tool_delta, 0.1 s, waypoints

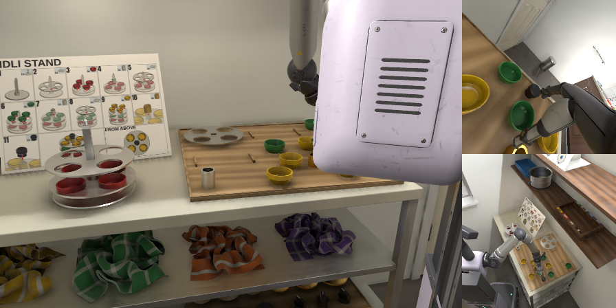R 265 313 941, 0 100 0, 100 0 5, 81, tips 13 -10 103, 20 89 104, 5 89 105, -8 34 56. Base. Camera 384, 0 35 94, 100 0 0

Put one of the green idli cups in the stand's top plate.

R498500534500500500488t500508501i500495501m500491500r500500501 B500500500
